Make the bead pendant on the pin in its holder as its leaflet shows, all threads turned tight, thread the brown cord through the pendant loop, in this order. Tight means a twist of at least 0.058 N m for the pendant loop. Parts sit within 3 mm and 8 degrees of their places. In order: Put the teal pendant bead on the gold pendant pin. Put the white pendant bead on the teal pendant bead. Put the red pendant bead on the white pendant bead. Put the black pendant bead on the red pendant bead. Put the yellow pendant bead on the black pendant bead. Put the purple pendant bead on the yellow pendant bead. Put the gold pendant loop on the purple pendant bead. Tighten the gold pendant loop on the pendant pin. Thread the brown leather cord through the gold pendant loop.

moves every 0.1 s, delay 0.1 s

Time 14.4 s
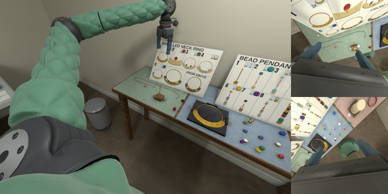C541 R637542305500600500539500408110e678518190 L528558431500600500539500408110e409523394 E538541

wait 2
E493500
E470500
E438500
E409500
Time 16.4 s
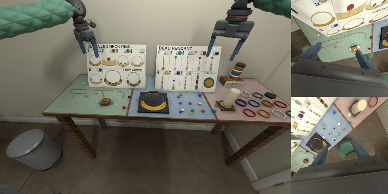C541 R579545365500600498584499446070e674520288 L417560418500600499585500447110e336521322 E507541

R516540490494477503500 L466524508501466500500e501474489
R518547490492474502500 L463528510501460500500e504472491
R519550490492472502500 L463528510500457500460e504482496
R521552489492471501500 L462532510500458500460e500501501
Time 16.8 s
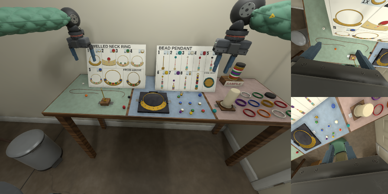C541 R585562362498599489597500475035e678530285 L404571423500600500600500493110e334510316 E507541

R521551489491471500500 L463537509500462501460e497512502
R520550490491471499500 L466543508500463501460e502507506
R519549490491471498500 L471545507501463500466e506500509
R519550491492471497500 L478545505501463500500e507503512
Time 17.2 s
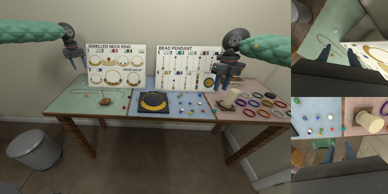C541 R593584358504597476598500518035e681540282 L388587427500600499587500550043e333512314 E507541

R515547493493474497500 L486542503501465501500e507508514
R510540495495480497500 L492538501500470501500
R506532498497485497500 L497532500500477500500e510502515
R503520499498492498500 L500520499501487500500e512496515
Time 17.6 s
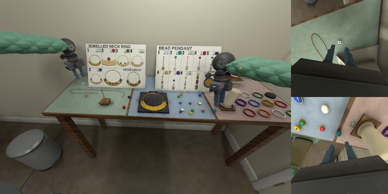C541 R599605355518594470585500553035e680547284 L380607429500600499550501586030e334514317 E507541

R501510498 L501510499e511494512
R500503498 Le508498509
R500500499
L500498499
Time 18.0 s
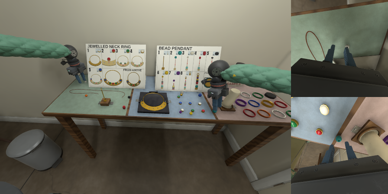C541 R600611355522593469581500559035e680549285 L380614429500600500540500592030e336512319 E507541

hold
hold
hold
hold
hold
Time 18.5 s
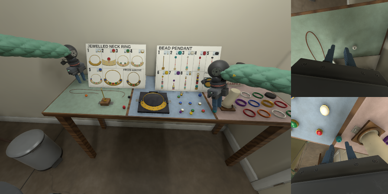C541 R600611355522593469581500559035e680549285 L380614429500600500540500592030e336512319 E507541

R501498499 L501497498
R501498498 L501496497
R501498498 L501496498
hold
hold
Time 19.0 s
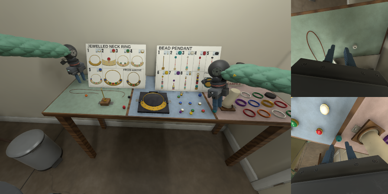C541 R600611355522593469581500559035e680549285 L380613429500600500540500591030e336512318 E507541

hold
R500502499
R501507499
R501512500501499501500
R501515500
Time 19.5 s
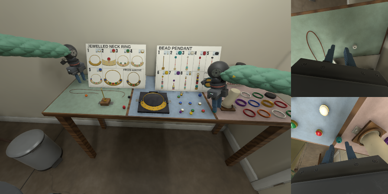C541 R600613355522593470581500559035e680550285 L380613429500600500540500591030e336512318 E507541

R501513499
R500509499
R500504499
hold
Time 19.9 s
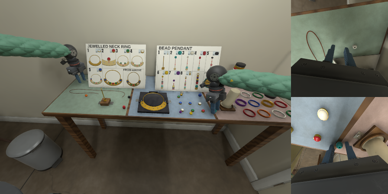C541 R600618355522593470580500560035e680552285 L380613429500600500540500591030e336512318 E507541

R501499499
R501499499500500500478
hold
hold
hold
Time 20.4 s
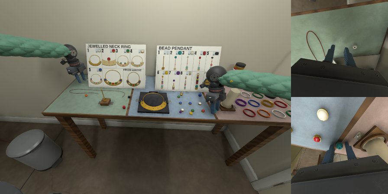C541 R600618355522593470580500560033e680552285 L380613429500600500540500591030e336512318 E507541

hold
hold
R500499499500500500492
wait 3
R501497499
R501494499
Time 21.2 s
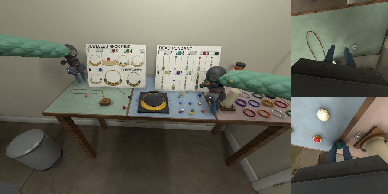C541 R600618355522593470580500560019e680552285 L380613429500600500540500591030e336512318 E507541

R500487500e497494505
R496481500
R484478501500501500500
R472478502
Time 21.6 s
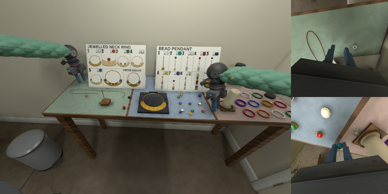C541 R598613355522593470581500559019e679550286 L380614429500600500540500591030e336512319 E507541

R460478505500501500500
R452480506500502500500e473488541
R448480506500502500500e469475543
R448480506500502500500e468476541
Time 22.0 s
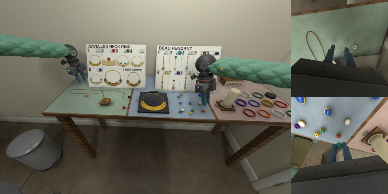C541 R580604358522593470582500558019e672545298 L380613429500600500540500591030e336511318 E507541

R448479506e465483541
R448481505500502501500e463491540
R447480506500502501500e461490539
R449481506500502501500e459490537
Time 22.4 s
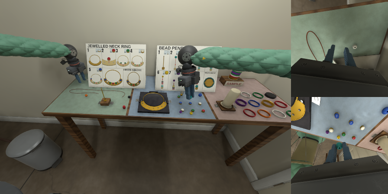C541 R558596361521593469583500555019e658537315 L381613429500600500540500591030e336512318 E507541

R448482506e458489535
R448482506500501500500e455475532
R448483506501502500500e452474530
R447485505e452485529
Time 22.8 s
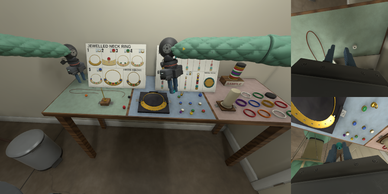C541 R535588364521593468584500554019e641528329 L381613429500600500540500591030e336512318 E507541

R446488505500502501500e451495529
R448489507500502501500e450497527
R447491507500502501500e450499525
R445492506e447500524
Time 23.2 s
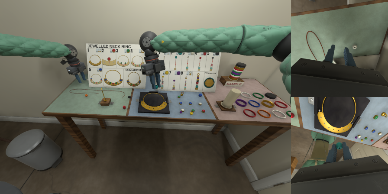C541 R512584368519593468586500551019e622522340 L381613429500600500540500591030e337511318 E507541

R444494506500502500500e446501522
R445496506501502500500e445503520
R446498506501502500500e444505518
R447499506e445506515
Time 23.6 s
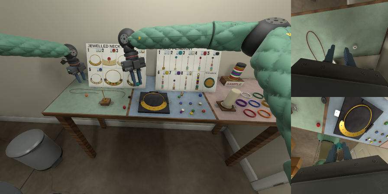C541 R488582371519593467587499549019e600521349 L381613429500600500540500592030e337511318 E507541

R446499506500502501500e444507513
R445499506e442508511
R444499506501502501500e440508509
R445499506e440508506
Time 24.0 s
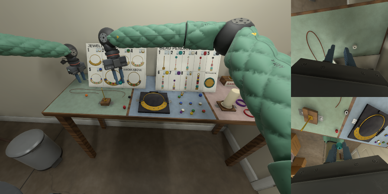C541 R464582375518592466588500547019e578521354 L381613429500600500540500591030e337511318 E507541

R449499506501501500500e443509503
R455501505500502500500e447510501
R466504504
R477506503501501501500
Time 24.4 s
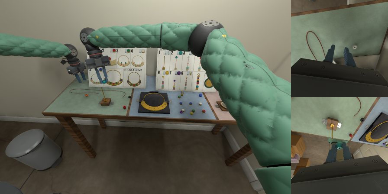C541 R443583378517592466590499544019e555523356 L382613428500600500540500592030e338511318 E507541

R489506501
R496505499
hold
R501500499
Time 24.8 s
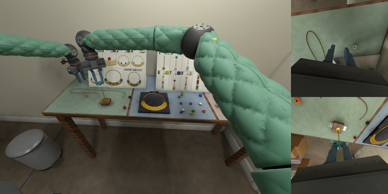C541 R438586378517593467590500544019e549525356 L382613428500600500540500591030e338511318 E507541

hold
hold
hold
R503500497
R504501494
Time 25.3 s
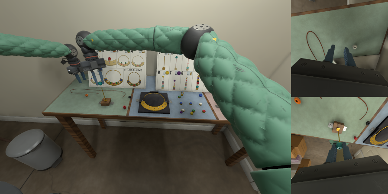C541 R438586378517593467590500544019e549525356 L382613428500600500540500591030e338511318 E507541

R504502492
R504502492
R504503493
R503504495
